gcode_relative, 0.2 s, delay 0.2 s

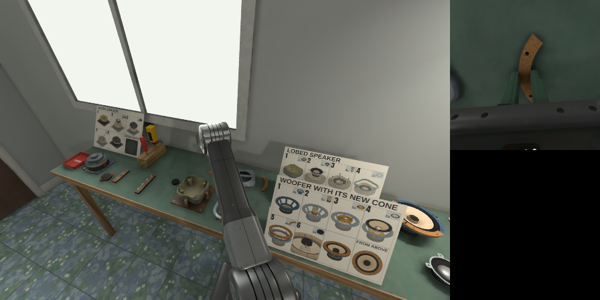R 679 369 18, 0 0 -100, 1 100 0, 16. Base. Camera -85 32 758, 76 27 -59, 34 -94 0

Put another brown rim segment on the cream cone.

G91 G1 X-8.7 Y-10.1 Z44.6 A0.0 B0.0 C0.0 S9.2
